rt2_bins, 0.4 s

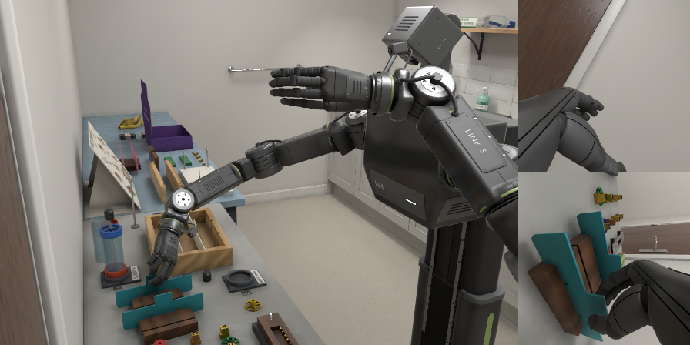R 662 -216 926, 64 4 -77, -5 100 1, 18, tips 13 24 104, 20 54 106, 6 55 105, -8 33 56, -18 33 50. L 464 145 1434, 52 -84 -15, -83 -46 -30, 81, tips 13 10 103, 18 -89 104, 3 -89 105, -11 -90 102, -24 -88 86. Base. Camera 794 810 1535, -35 -88 -32, -93 38 0

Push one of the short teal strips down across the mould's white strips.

0 128 128 128 128 128 128 222 128 132 128 128 123 128 128 124 128 128 128 128 128 128 128 128 128 128 128 128 128 0 128 128 128 128 128 128 128 128 128 128 128 128 128 128 128 128 128 128
